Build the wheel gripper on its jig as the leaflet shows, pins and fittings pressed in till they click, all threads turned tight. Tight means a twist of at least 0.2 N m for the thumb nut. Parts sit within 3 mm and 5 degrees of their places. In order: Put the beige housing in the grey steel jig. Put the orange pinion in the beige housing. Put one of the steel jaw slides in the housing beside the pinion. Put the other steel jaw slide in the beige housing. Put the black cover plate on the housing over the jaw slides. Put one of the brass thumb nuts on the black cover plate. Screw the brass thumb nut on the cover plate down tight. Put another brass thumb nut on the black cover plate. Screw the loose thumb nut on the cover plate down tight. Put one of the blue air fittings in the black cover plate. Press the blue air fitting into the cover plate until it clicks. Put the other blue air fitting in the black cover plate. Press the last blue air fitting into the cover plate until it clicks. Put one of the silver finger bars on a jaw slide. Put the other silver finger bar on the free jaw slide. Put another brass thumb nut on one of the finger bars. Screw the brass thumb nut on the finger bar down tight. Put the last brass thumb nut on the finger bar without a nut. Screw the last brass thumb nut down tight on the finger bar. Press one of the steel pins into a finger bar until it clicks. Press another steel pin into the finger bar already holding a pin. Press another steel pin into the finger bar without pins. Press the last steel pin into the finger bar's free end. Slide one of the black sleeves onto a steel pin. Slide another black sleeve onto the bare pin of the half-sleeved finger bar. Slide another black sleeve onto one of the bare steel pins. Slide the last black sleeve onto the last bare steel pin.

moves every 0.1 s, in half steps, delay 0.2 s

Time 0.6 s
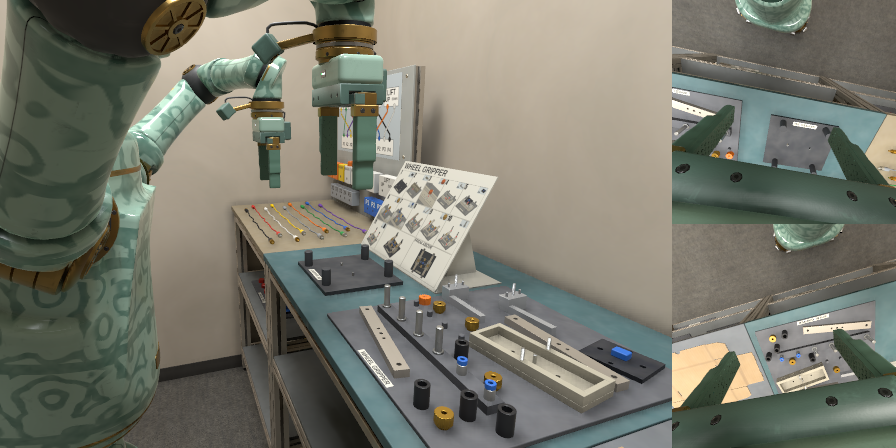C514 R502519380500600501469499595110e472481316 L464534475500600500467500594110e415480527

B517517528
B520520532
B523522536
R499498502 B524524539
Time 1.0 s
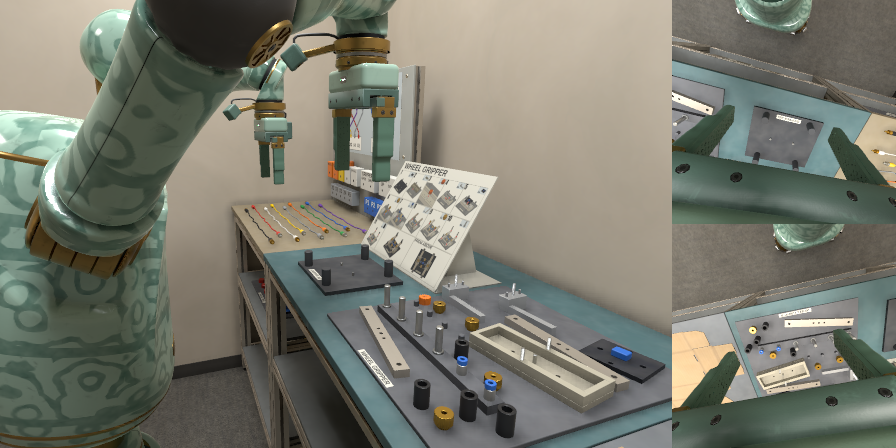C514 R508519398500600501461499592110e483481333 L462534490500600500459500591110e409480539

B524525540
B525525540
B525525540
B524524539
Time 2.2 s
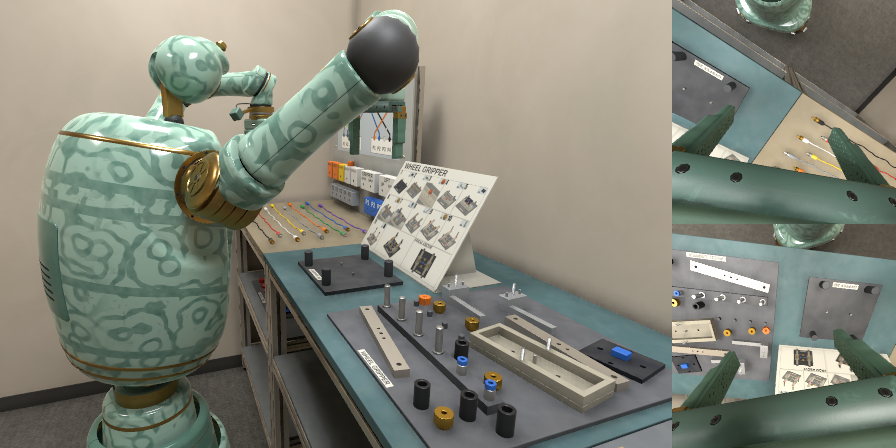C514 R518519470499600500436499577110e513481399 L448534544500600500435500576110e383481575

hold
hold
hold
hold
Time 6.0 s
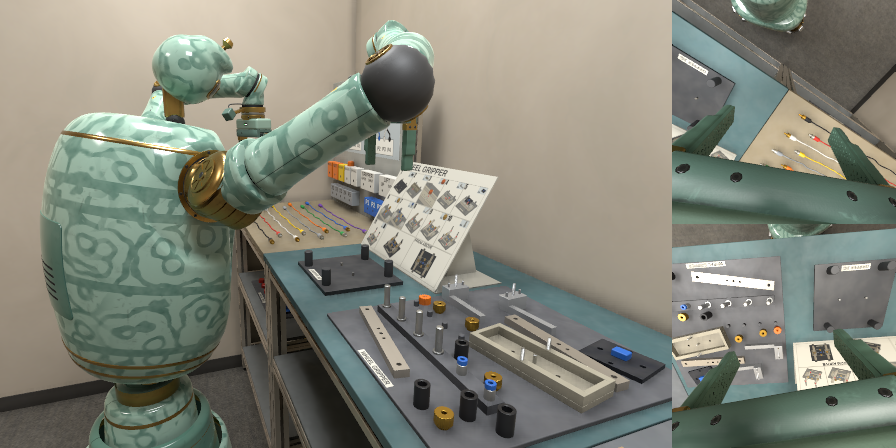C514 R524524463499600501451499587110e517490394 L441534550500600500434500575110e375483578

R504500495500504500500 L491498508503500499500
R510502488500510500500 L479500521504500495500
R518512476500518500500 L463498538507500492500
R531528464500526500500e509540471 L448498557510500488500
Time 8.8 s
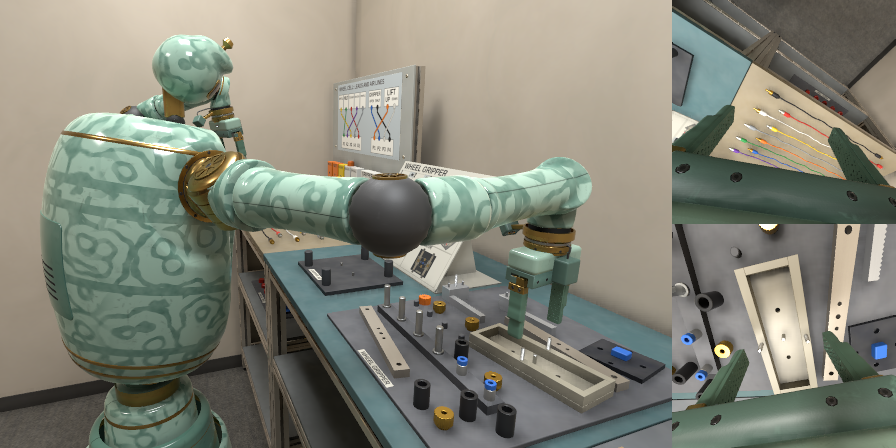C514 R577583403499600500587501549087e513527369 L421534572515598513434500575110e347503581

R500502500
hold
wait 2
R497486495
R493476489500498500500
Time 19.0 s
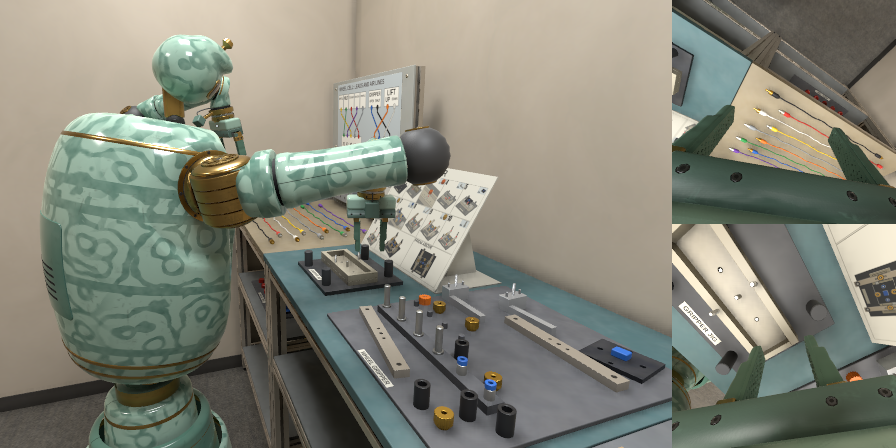C514 R522579494500600501600500495047e532516421 L421534572515598513434500575110e347503581

R548510442500536500500
R548510442498536499500
R546510441498536499500
R545510443500536500500
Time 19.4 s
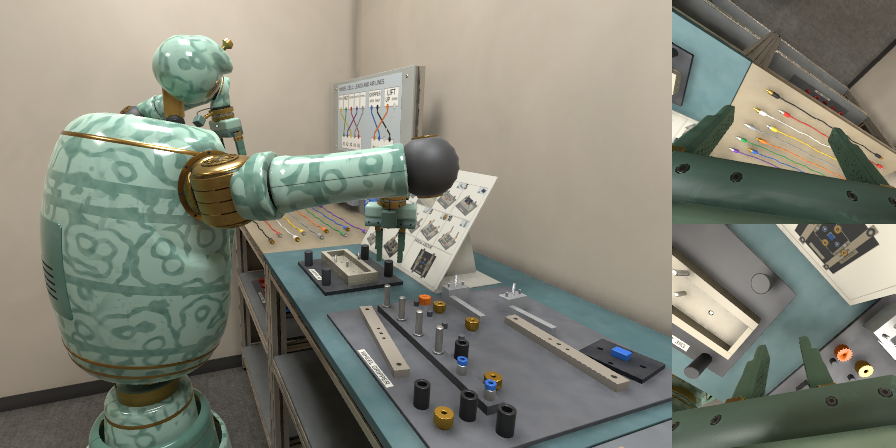C514 R532581481500600501595500468036e531519408 L421534572515598513434500575110e347503581

R547510446500534500500
R544512449500534500500
R535518457498528499500
R521528473498516499500
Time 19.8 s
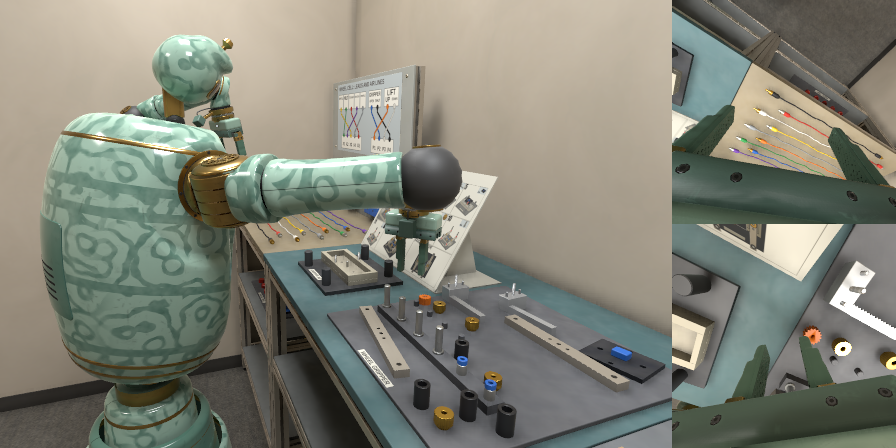C514 R542583469500600500583500444036e529522397 L421534572515598513434500575110e347503581

R510530488
R503518497
hold
hold
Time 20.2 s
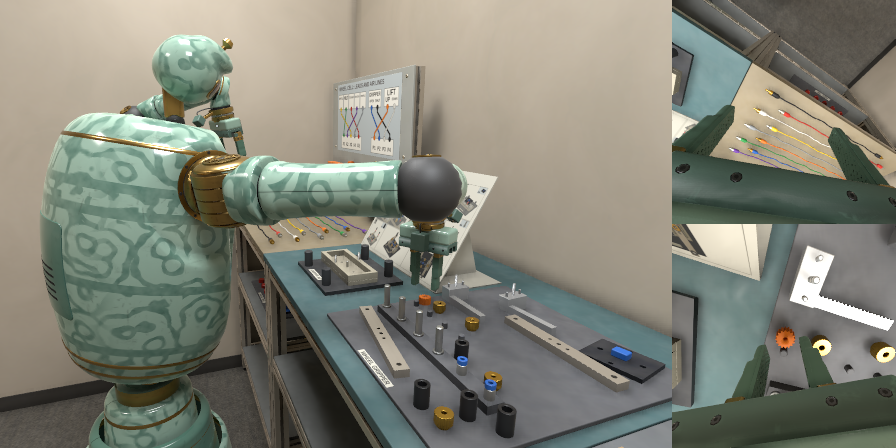C514 R546589464500600499577500436036e528524395 L421534572515598513434500575110e347503581

R498514499
R498530499
R501534498
R501530498
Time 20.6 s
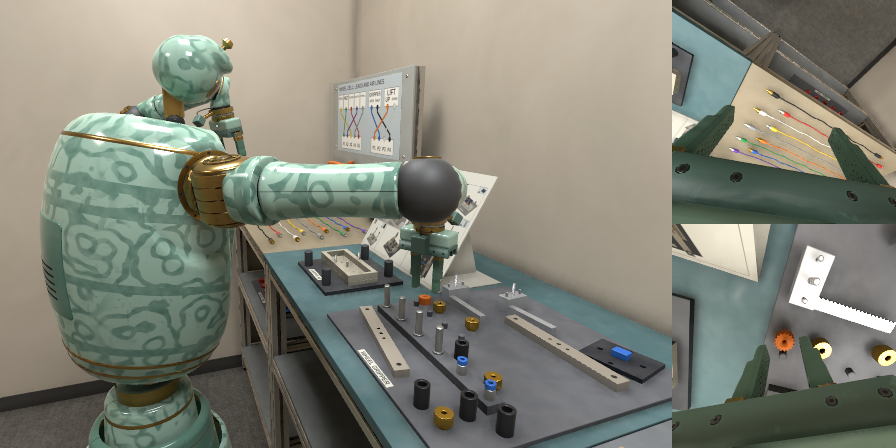C514 R546592464500600499577500436036e529525395 L421534572515598513434500575110e347503581

R498518499
hold
hold
R500498500500500500464
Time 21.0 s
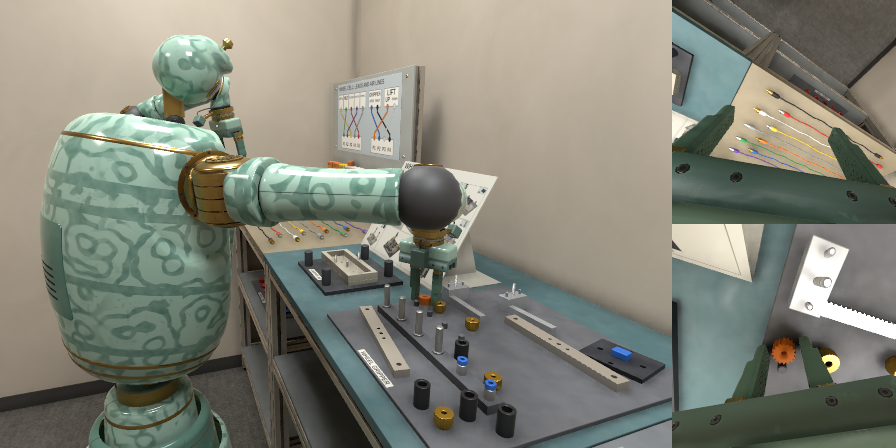C514 R546597464500600499577500436036e529527396 L421534572515598513434500575110e347503581

hold
hold
hold
hold
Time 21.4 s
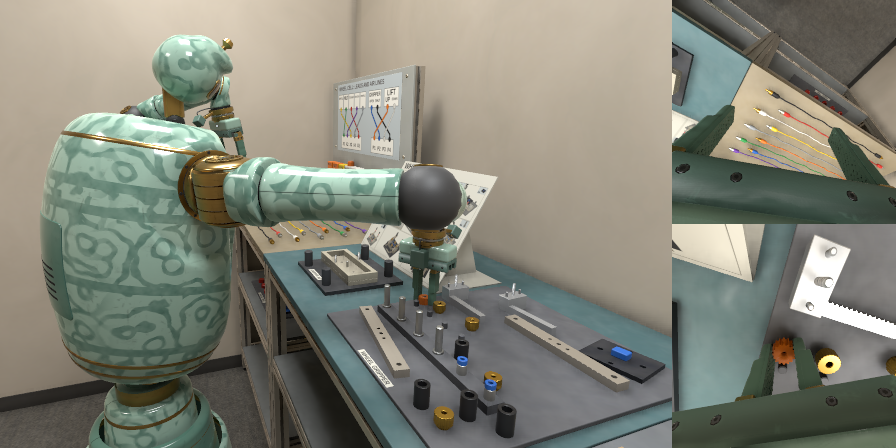C514 R546597464500600499577500436023e529527396 L421534572515598513434500575110e347503581

hold
R498478499
R494458504
R481452521500504500500
R463458543500508500500e509474532
R447472561500510500500e513480550
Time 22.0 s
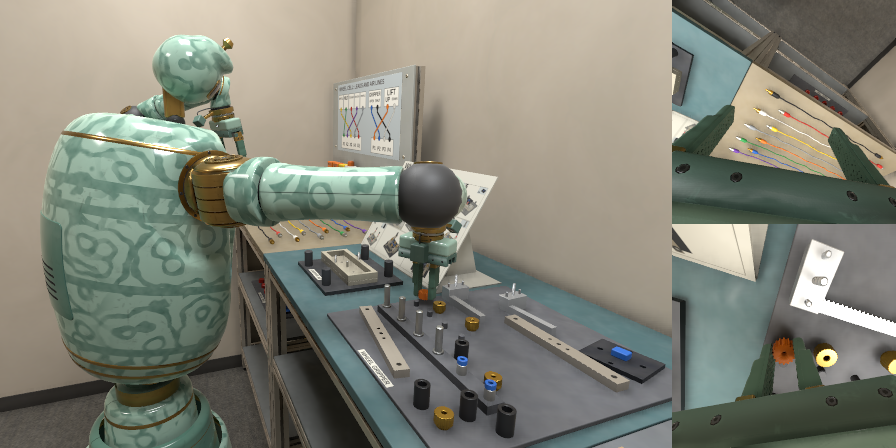C514 R545591465500600500576500436023e529525396 L421534572515598513434500575110e347502581

R439482573500510500500
R433490577500512500500
R433492577500512500500
R433490577502512501500
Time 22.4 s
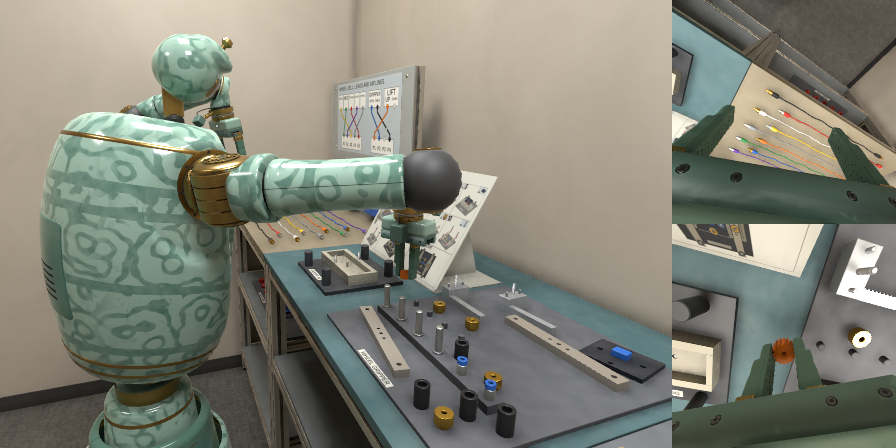C514 R534586479500600499572499430023e532521410 L421534572515598513434500575110e347502581

R433490579502512501500
R433492577502512501500
R433492577502512501500
R436494574502512501500
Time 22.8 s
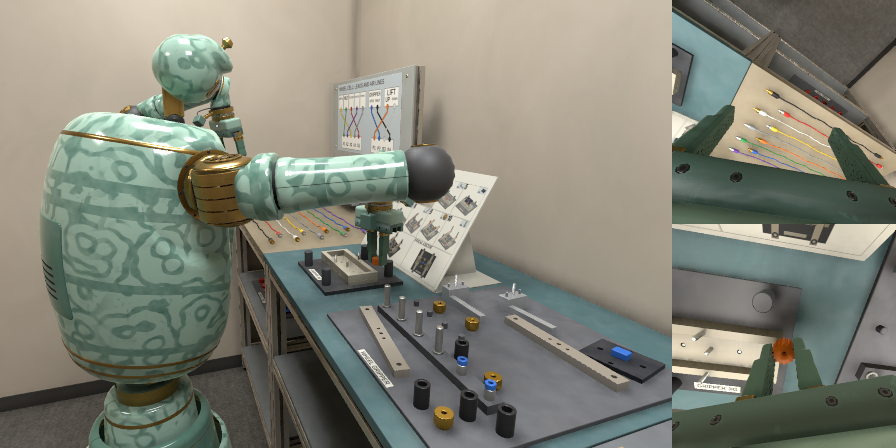C514 R520584496500600499565499424023e533521428 L421534572515598513434500575110e347502581

R443500566500512500500
R463516543
R483528520502502501500
R497522503
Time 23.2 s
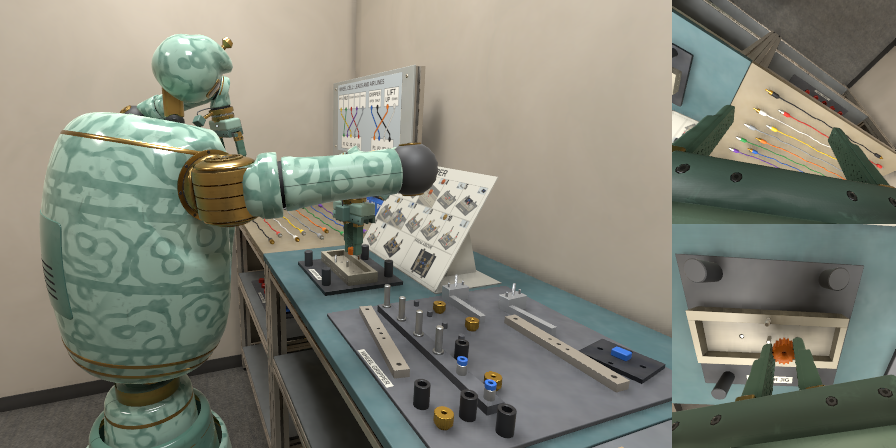C514 R507584511500600499558499418023e530523444 L421534572515598513434500575110e347502581

R499508497
hold
hold
R500500500
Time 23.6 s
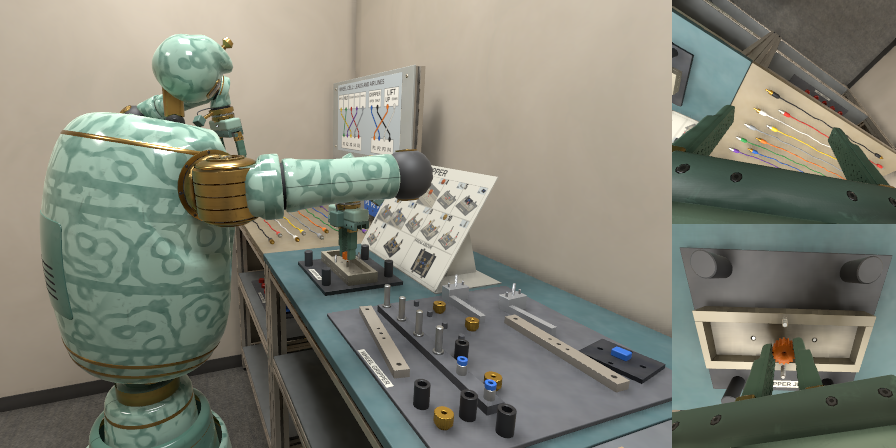C514 R506588512500600500557500418023e530525444 L421534572515598513434500575110e347502581

R502504501
R500508500
R500508500
R500508500
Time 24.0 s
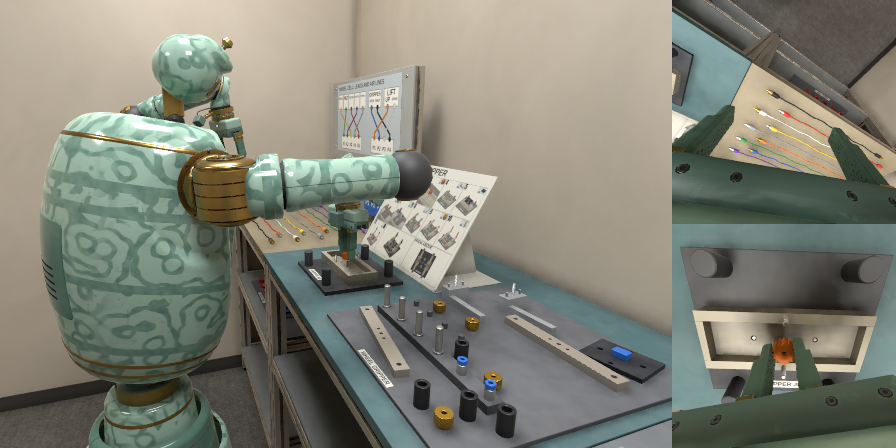C514 R506588512500600500557500418023e530525445 L421534572515598513434500575110e347502581

R499510497499500502500
R499510497
R500510500
R500508500
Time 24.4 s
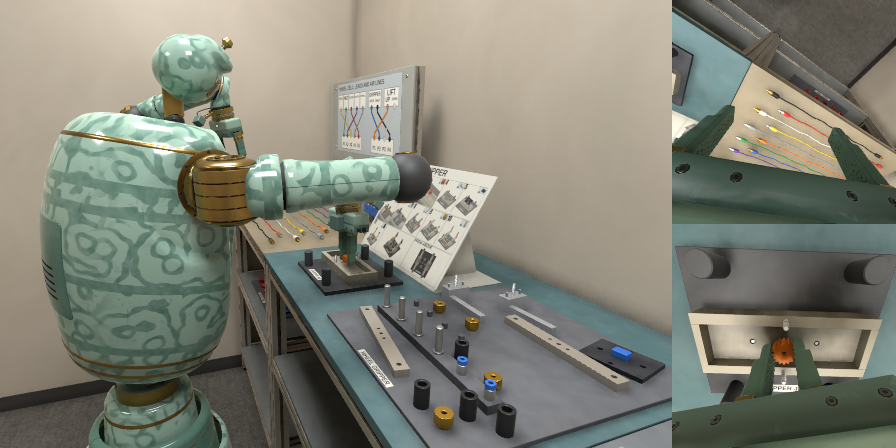C514 R506590512499600500558500418023e530527445 L421534572515598513434500575110e347502581

R498508499
R500510500
R500510500
R498508499
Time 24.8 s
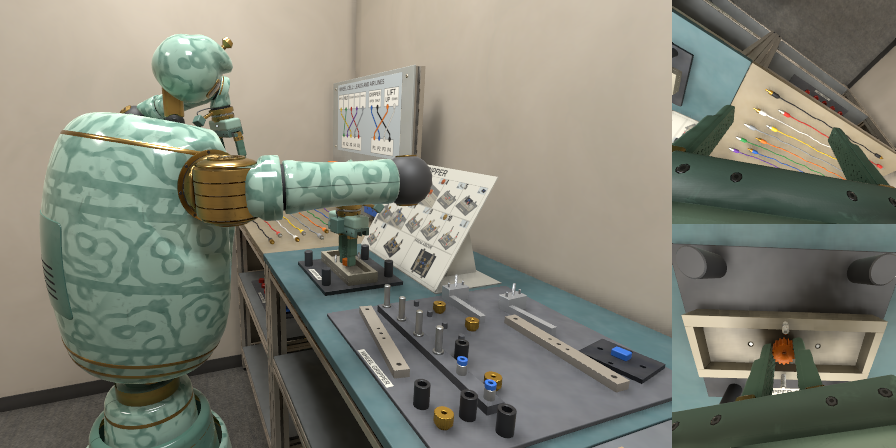C514 R506592512499600500557500418023e530528445 L421534572515598513434500575110e347502581

hold
hold
R500500500
hold
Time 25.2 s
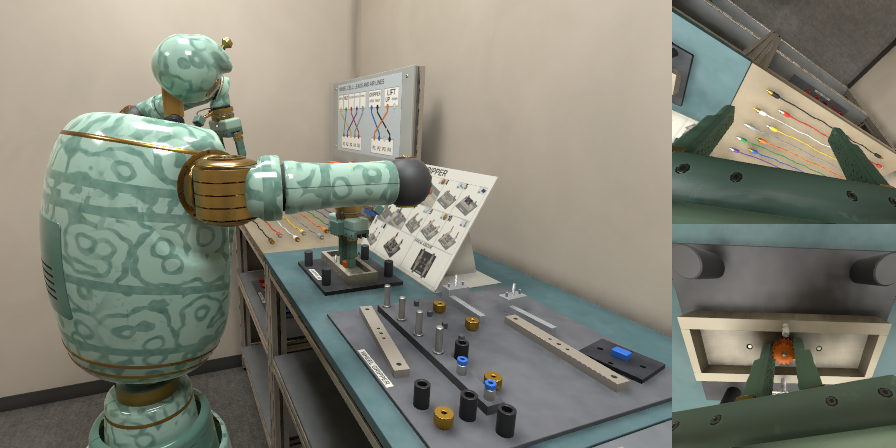C514 R506593512499600500557500418023e530528445 L421534572515598513434500575110e347502581

hold
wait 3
R500500500500500500511
hold
hold
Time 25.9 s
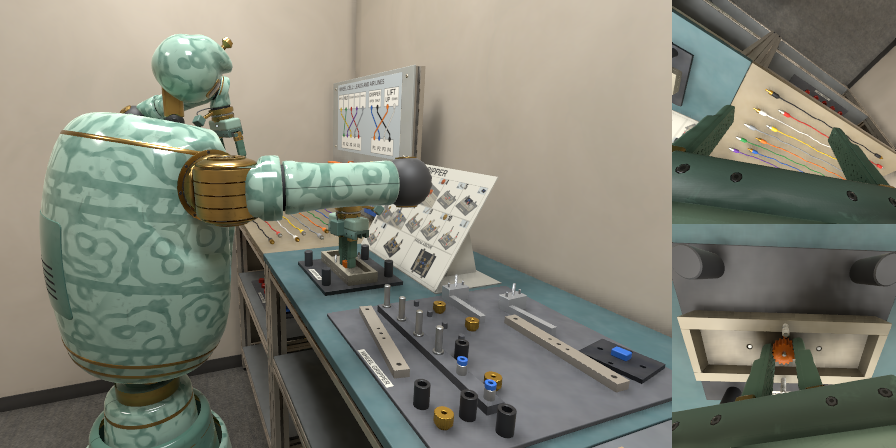C514 R506593512499600500557500418023e530528445 L421534572515598513434500575110e347502581

hold
R499486497
R499466496
R514456481
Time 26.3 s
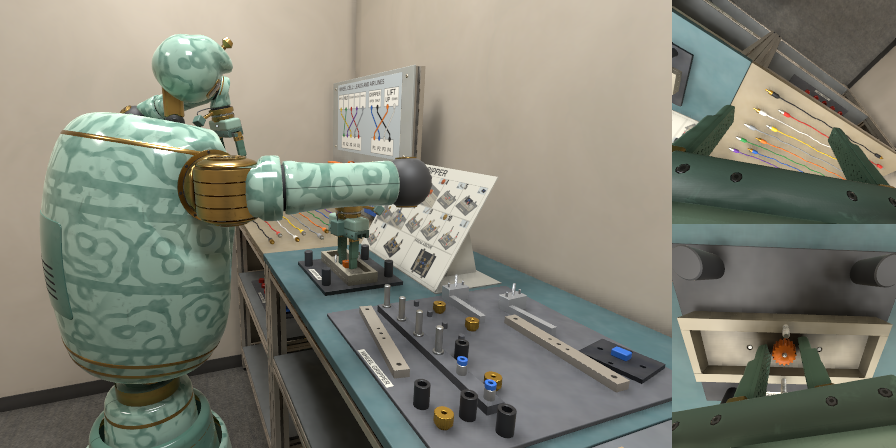C514 R506593512499600499557500418034e530528445 L421534572515598513434500575110e347502581

R539458456500504500500
R559470433500506500500
R569484421500506500500
R574494421498504499500
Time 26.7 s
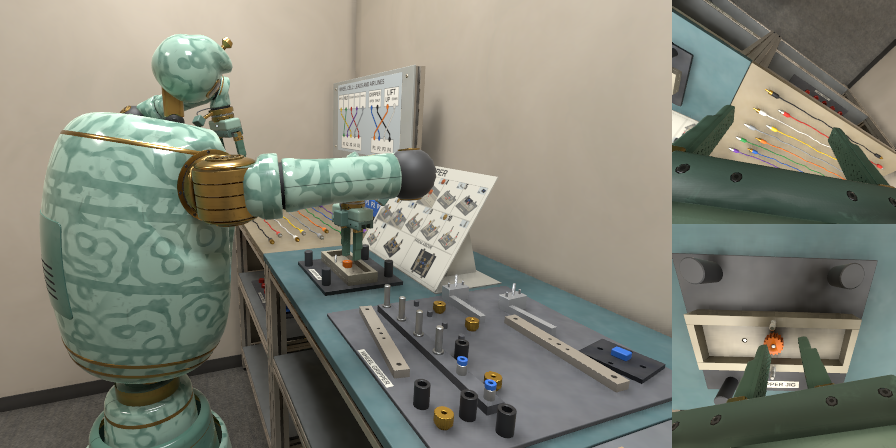C514 R512585506499600500556501417034e532523434 L421534572515598513434500575110e347502581

R574496419498506499500
R574496419500506500503
R574496419500506500500
R576496419498506499500
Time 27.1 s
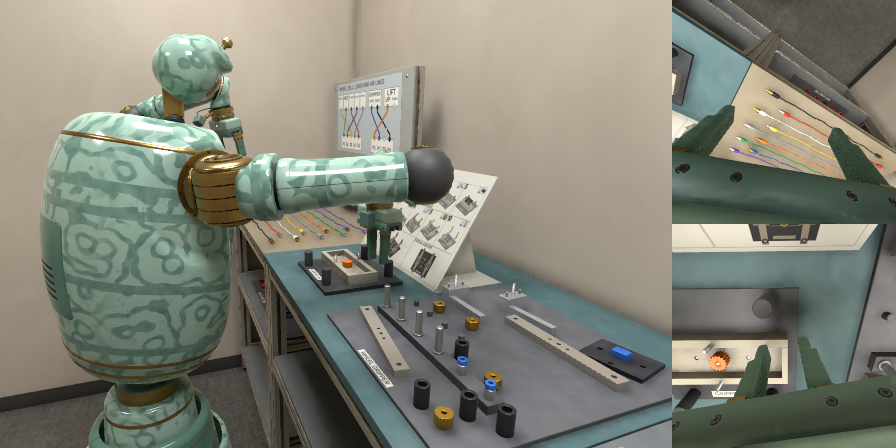C514 R528583489499600500553500415036e533522415 L421534572515598513434500575110e347502581

R579496422499506497500
R582494428499506497500
R583494430498508499500
R588494436500508500503
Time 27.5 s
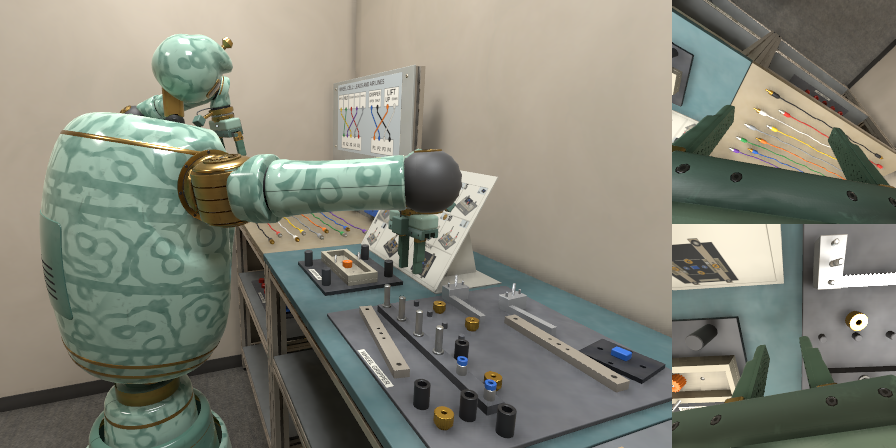C514 R544583472500600500549500413037e530522400 L421534572515598513434500575110e347502581

R594494444501506498500
R599494458499506497500
R606494477
R609496495498504499500
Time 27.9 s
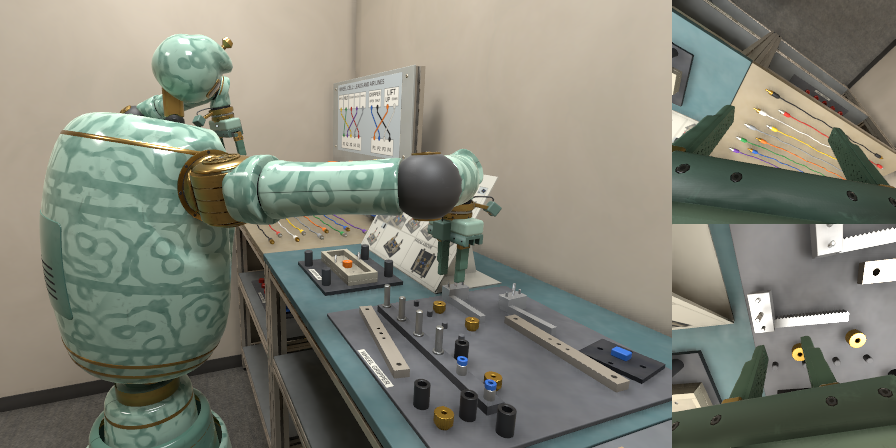C514 R564582458499600500544500410040e529522396 L421534572515598513434500575110e347502581

R607498507501506498500
R583508510501506498500
R548526507
R522528505
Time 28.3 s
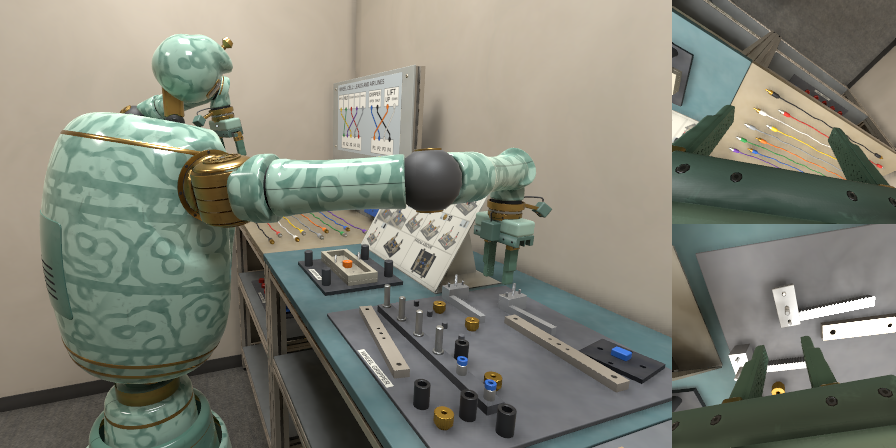C514 R586581456499600500541500409040e532523411 L421534572515598513434500575110e347502581

R507514504
hold
hold
R500500500
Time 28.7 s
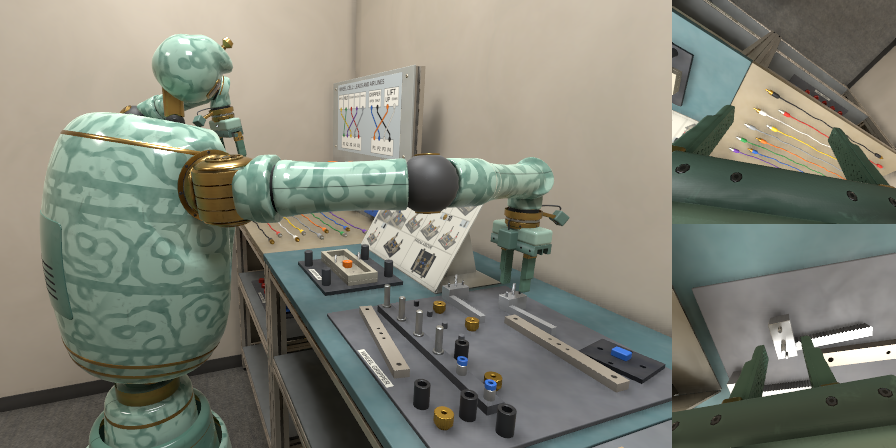C514 R591586457499600499540500408040e533525415 L421534572515598513434500575110e347502581

R500508500
R500522500
R500530500
R498532499
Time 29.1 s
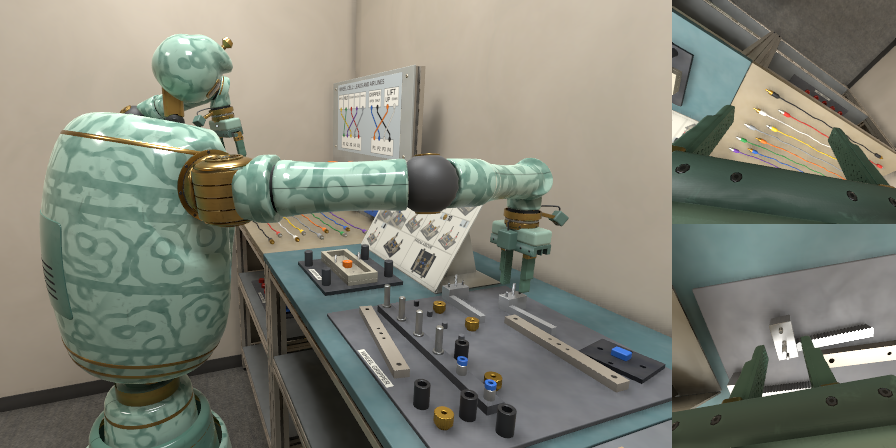C514 R591587457500600499540500409040e533526415 L421534572515598513434500575110e347502581

R498524499
hold
R500502500
hold
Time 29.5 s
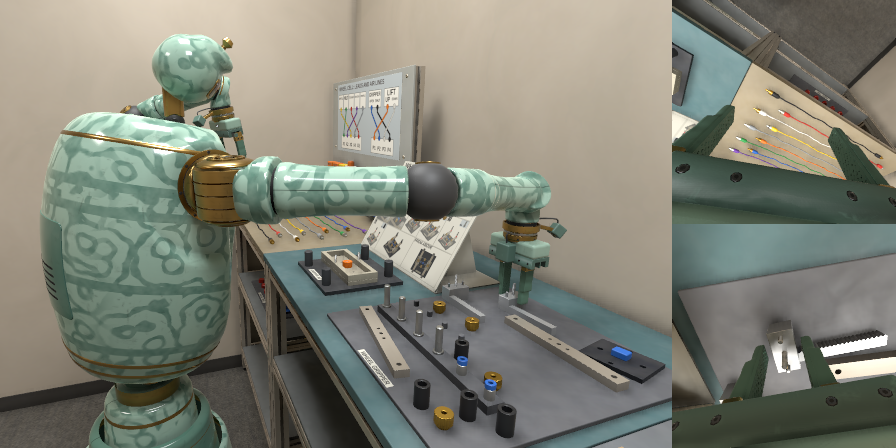C514 R590593457499600499540499409040e533528415 L421534572515598513434500575110e347502581

R500498500500500500461
hold
hold
hold
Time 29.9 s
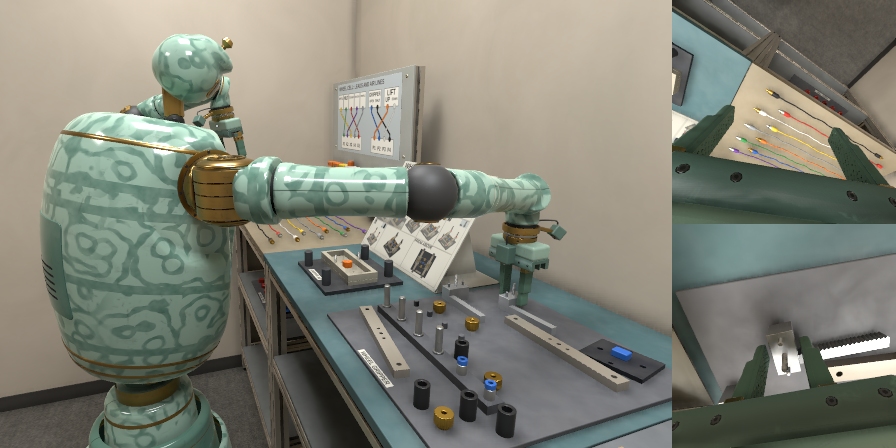C514 R591593457499600499540499408026e533528415 L421534572515598513434500575110e347502581

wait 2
R498476499
R494452500
R475434498
R451434495
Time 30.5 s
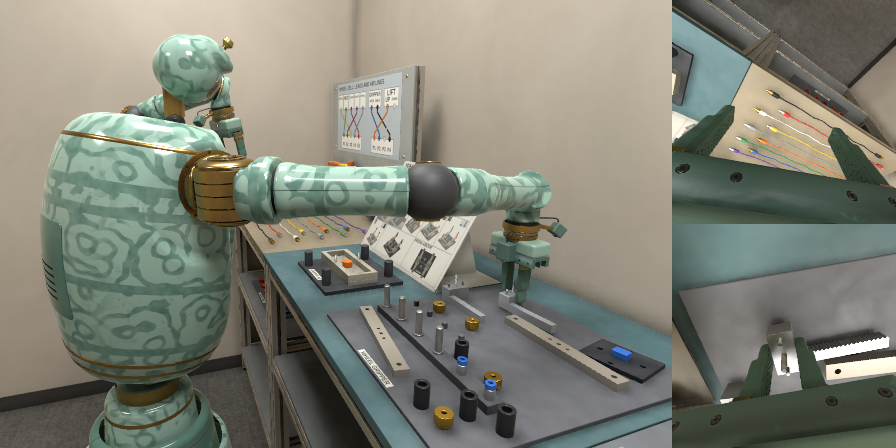C514 R590589457500600500540500408027e533526414 L422534572515598513434500575110e347502581

R422454494
R399478495500502500500e483488427
R387490504e482492438
R386490516
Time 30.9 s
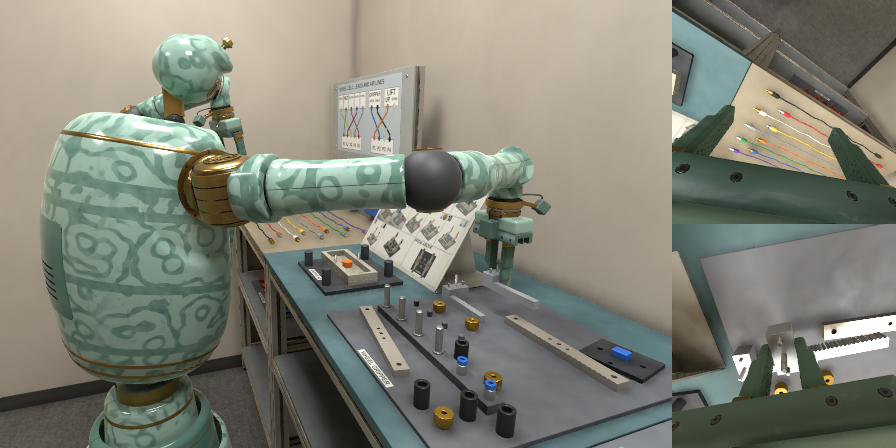C514 R576580457501600500540500408027e530521401 L422534572515598513434500575110e347502581

R392492535
R399492552499502502500
R406492564
R412492573
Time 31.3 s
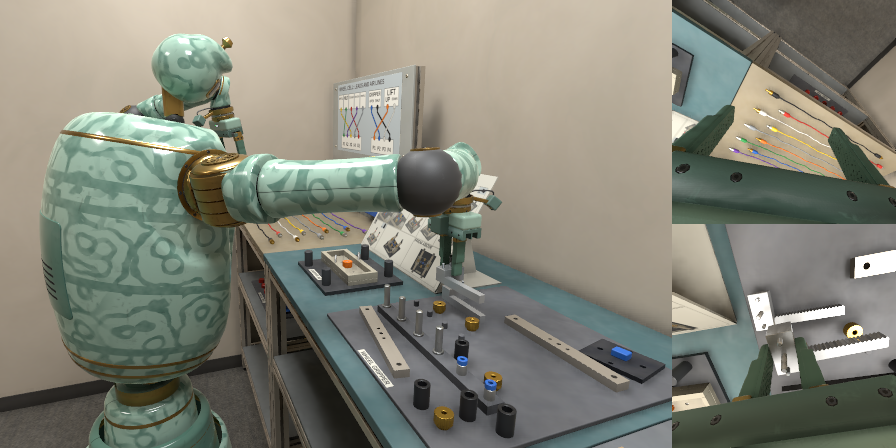C514 R553579464501600500539500408027e528521396 L421534572515598513434500575110e347502581

R416492578499502502500
R421492584
R426492588
R428494588500500500500e508492593
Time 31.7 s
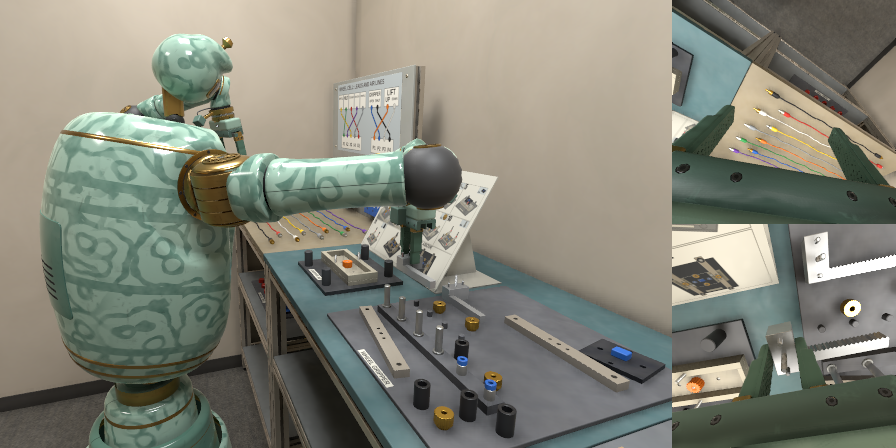C514 R536577481500600500537500407027e532520409 L421534572515598513434500575110e347502581

R430494589500502500500e502490599
R431492591
R430492593
R430492593500500500500
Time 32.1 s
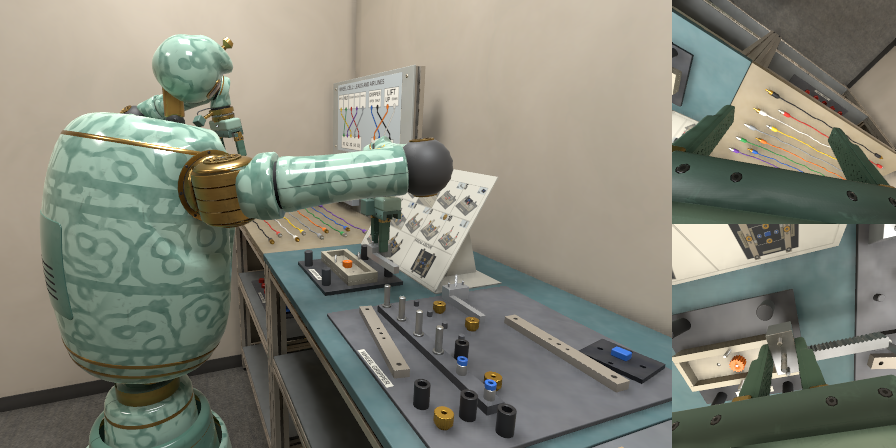C514 R521577500500600500536500407027e532519429 L422534572515598513434500575110e347502581

R431492591500502500500
R432494589
R438506581
R448520565
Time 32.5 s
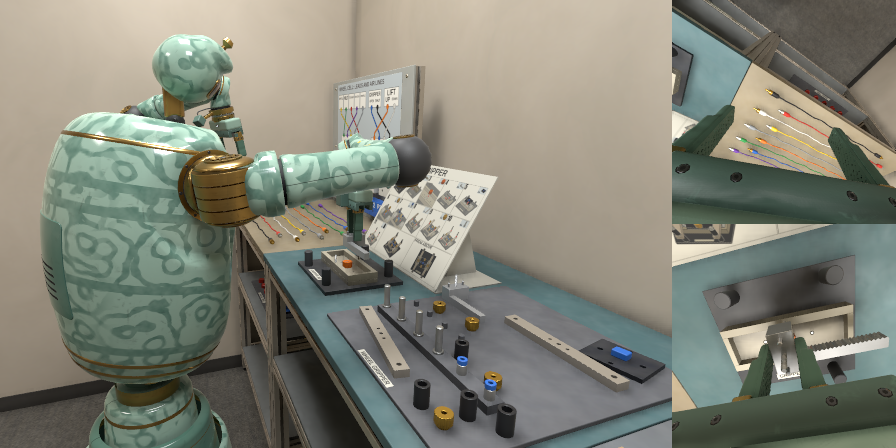C514 R506576522500600500535500407027e527519450 L421534572515598513434500575110e347502581

R468534540
R486540517
R497526503
hold
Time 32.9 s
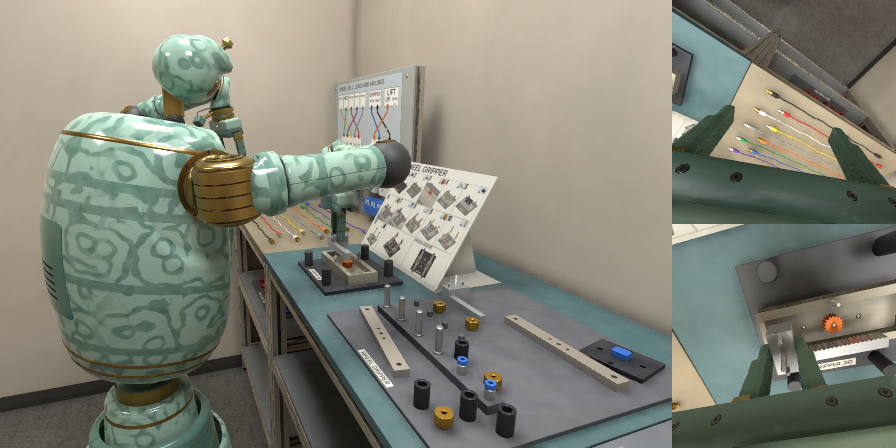C514 R500583529500600500535500407027e523523461 L421534572515598513434500575110e347502581

hold
hold
R499500497498502499500
R501504498
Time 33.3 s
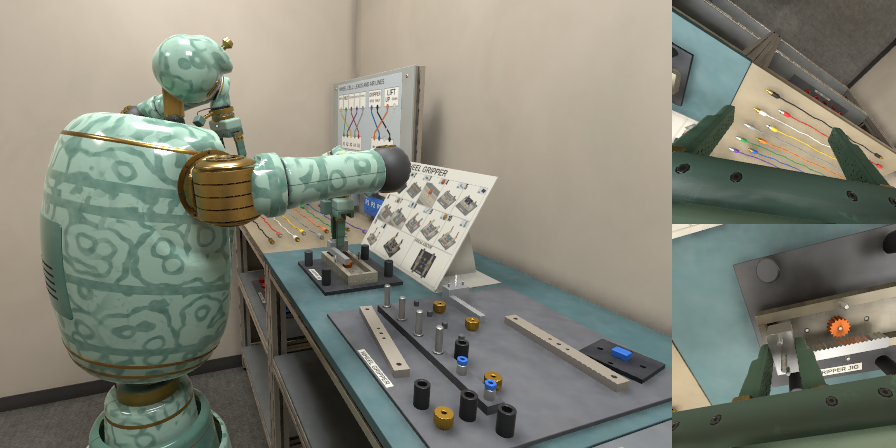C514 R500584529500600500536500407027e523524461 L421534572515598513434500575110e347502581

R500506500
R498506499
R499506497
R499506497
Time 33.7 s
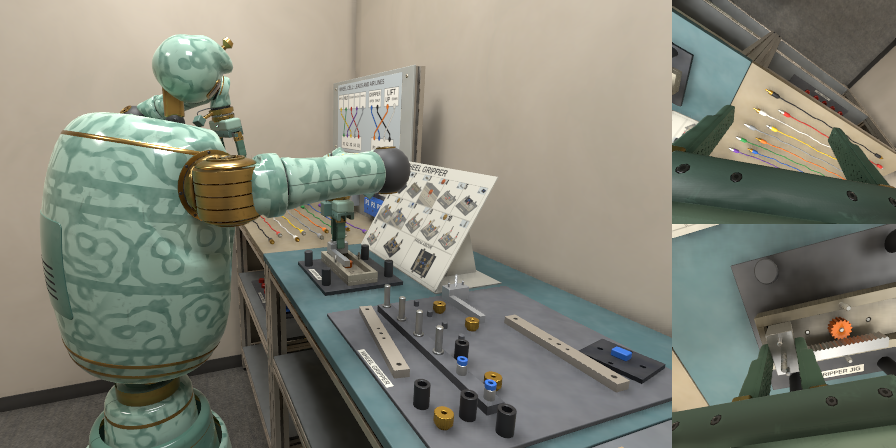C514 R500586529500600500535500406027e523525461 L421534572515598513434500575110e347502581

R498506499
R498506499
R499506497
R499506497
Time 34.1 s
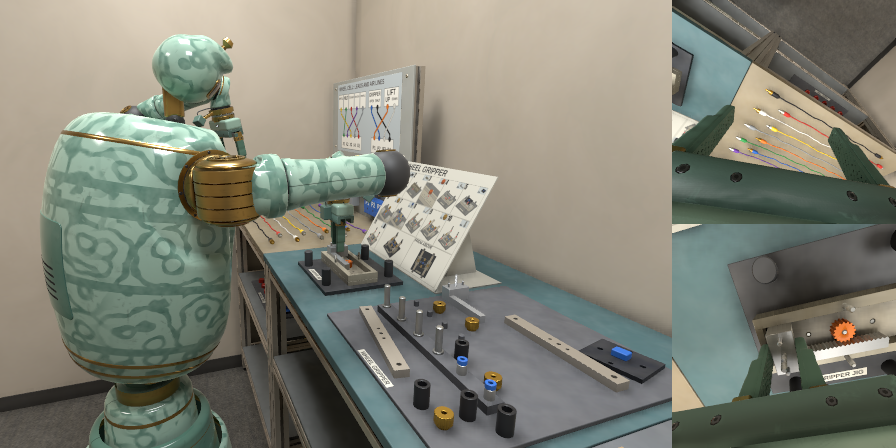C514 R500588529500600500535500406027e523526461 L421534572515598513434500575110e347502581

R500504500
R500504500
hold
R498496499
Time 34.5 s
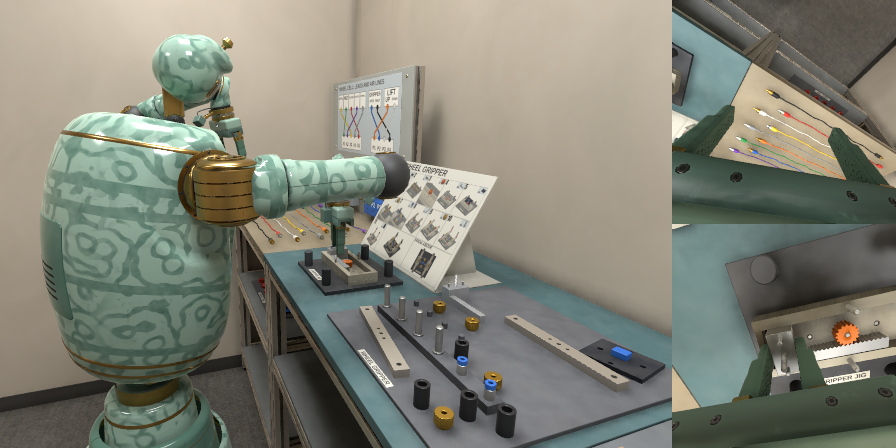C514 R500590529500600500535500406027e523527461 L421534572515598513434500575110e347502581

hold
hold
hold
R501496498
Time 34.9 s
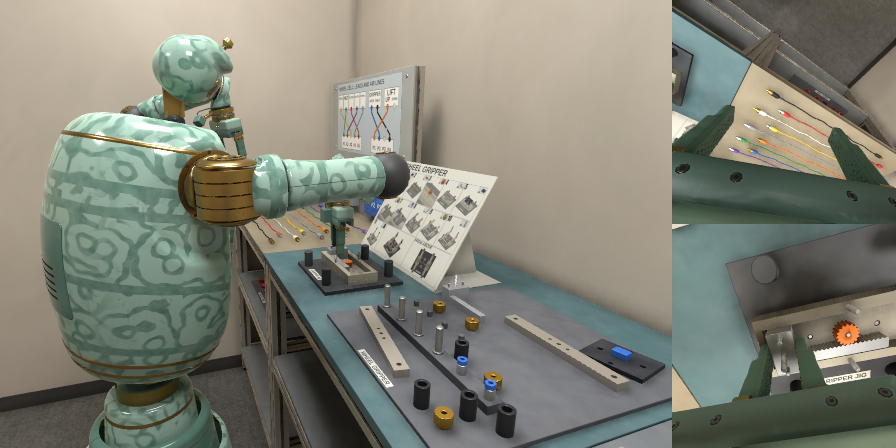C514 R500590529500600500535500406027e523527461 L421534572515598513434500575110e347502581

hold
R499500497500500500510
hold
hold
hold
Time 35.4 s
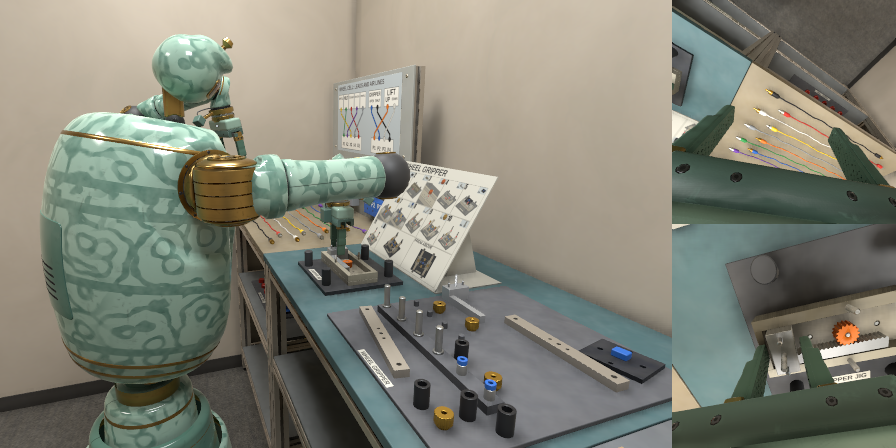C514 R500590529500600500535500406037e523527461 L421534572515598513434500575110e347502581

R501494498
R501474498
R501452496
R510434488
R525432474
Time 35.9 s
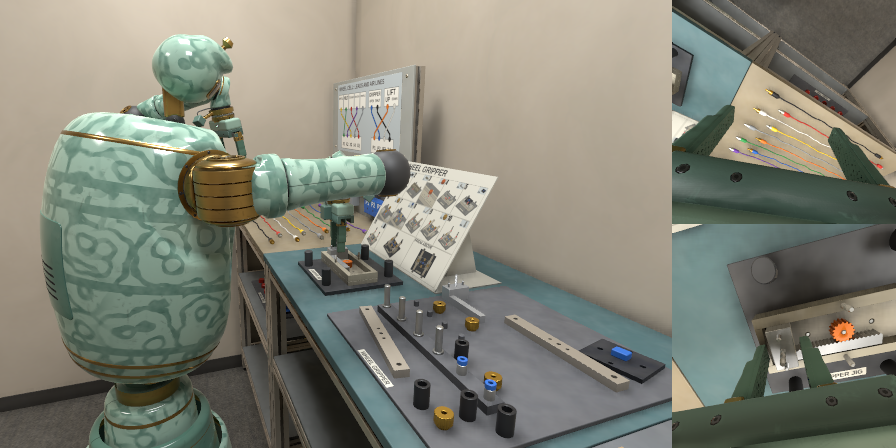C514 R500584529500600500535500406037e523524461 L421534572515598513434500575110e347502581

R551452453
R569480434
R579498424
R581504425
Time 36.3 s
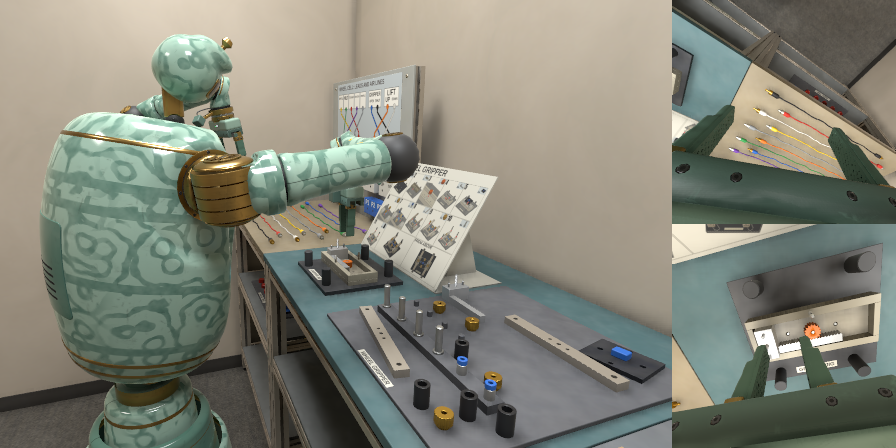C514 R510575520500600500535500406037e527518450 L421534572515598513434500575110e347502581

R581506425500502500500
R581508425500502500503
R579508424
R579506424
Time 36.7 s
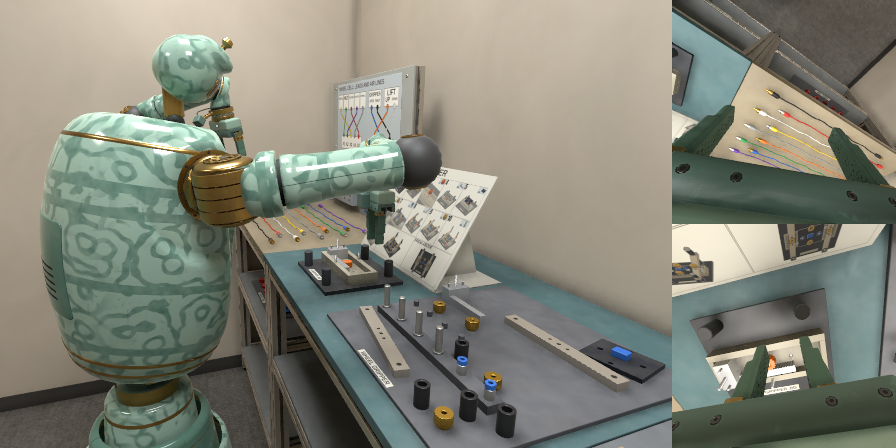C514 R528576503499600500534501406040e532518431 L421534572515598513434500575110e347502581

R579506424
R581506425
R581508425
R578508426
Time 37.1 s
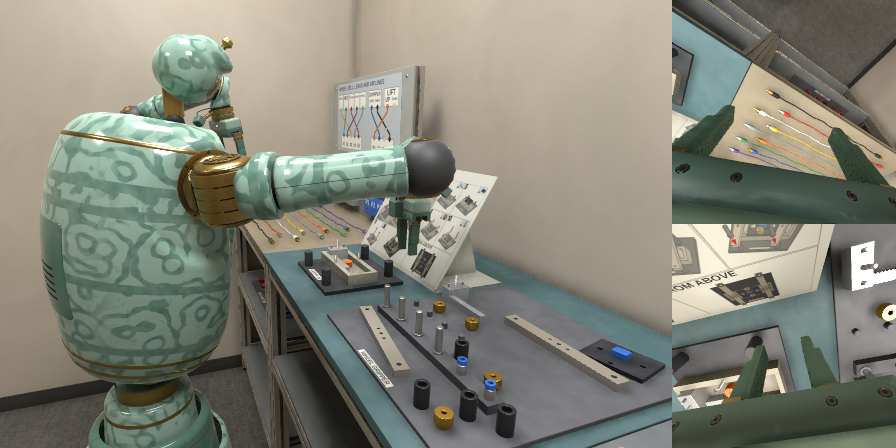C514 R547578485499600500534500406040e533519416 L421534572515598513434500575110e347502581

R575512430
R566518437
R543530459
R518536483
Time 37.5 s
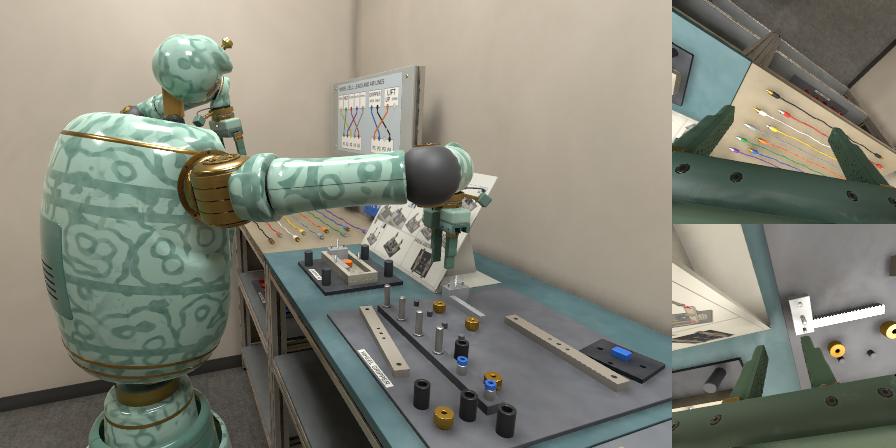C514 R561581472499600500534500406040e531521406 L421534572515598513434500575110e347502581

R504524495
hold
hold
hold
